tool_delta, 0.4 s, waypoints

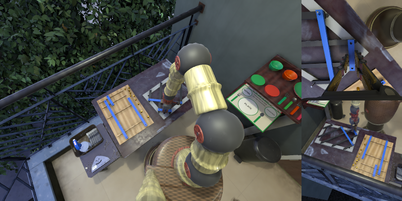R 122 1002 388, 0 100 0, -11 0 -99, 20. Base. Camera 1682, 0 90 43, 100 0 0

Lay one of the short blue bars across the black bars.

R500500504500500500493 B500500500
